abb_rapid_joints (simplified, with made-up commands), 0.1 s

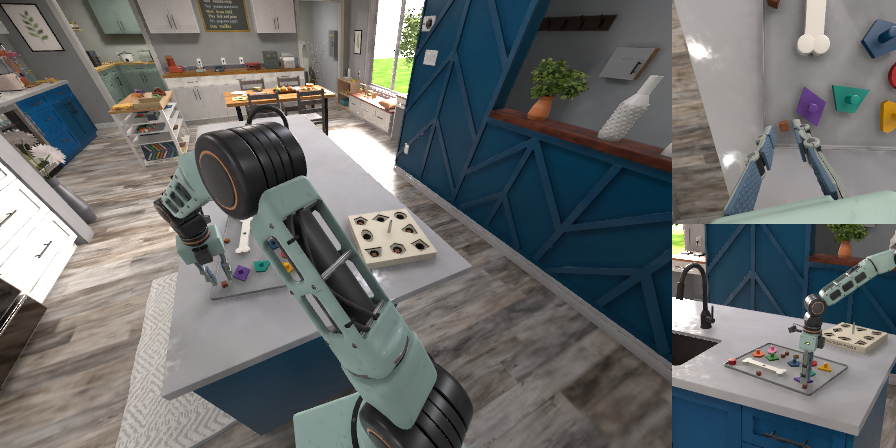R joints -31 41 9 85 -10 51 30, 500 343 56, 7 2 -100, 23 -97 0, 31. Torso joints 405. Base. Head -16 41. Camera 1 112 630, 73 -20 -65, -27 -96 0
MoveAbsJ [-31.1,40.7,8.7,85.3,-9.6,51.1,30.0], v10, fine, tool0;
g_MoveTo 31.3;
Set_torso [404.6];
Set_base [0.0,0.0,0.0];
Set_head [-15.7,40.8];

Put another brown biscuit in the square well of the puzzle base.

MoveAbsJ [-30.9,41.6,9.0,85.7,-10.0,49.7,28.7], v100, fine, tool0;
Set_base [0.0,-0.1,0.0];
